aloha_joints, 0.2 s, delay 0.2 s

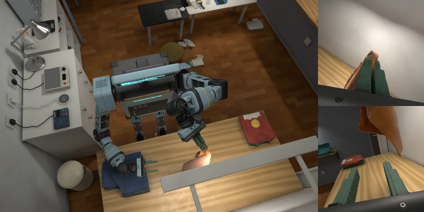R joints 28 21 -25 93 114 -55 -79, 454 -35 1022, 16 98 9, 99 -16 1, 43. L joints 141 21 -85 83 64 -107 73, 515 168 1514, 79 39 -47, 44 -90 -1, 3. Torso joints 514. Base. Camera 704 -69 2414, -43 10 -90, 23 97 -1
[2.467, 0.365, -1.490, 1.442, 1.111, -1.862, 1.268, 0.03, 0.480, 0.360, -0.435, 1.629, 1.997, -0.967, -1.382, 0.39, 0.514, 0.000, 0.000, 0.000]

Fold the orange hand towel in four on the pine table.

[2.528, 0.301, -1.590, 1.367, 1.158, -1.894, 1.337, 0.00, 0.468, 0.355, -0.434, 1.651, 1.990, -0.947, -1.379, 0.39, 0.513, 0.000, 0.000, 0.000]
